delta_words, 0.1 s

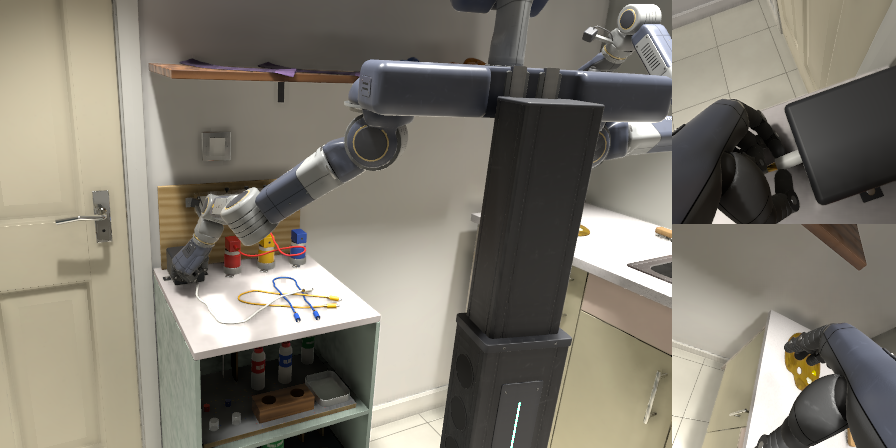R 647 102 1417, 0 100 0, -23 0 97, 96, tips 15 -12 123, 21 106 124, 4 106 125, -13 107 122, -28 104 102. L -357 613 1354, 9 88 47, 81 -34 48, 4, tips 16 -34 105, 18 -61 108, 7 -45 63, -10 -43 56, -22 -42 51. Base. Camera 640, 2 31 95, 100 -6 0

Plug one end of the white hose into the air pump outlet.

R right 0 L right 3 down 1 near 9 tipnear 2 cw 3 tipright 1 close 1t500500500i500501500m500500500r500500500l500500500 B500500500
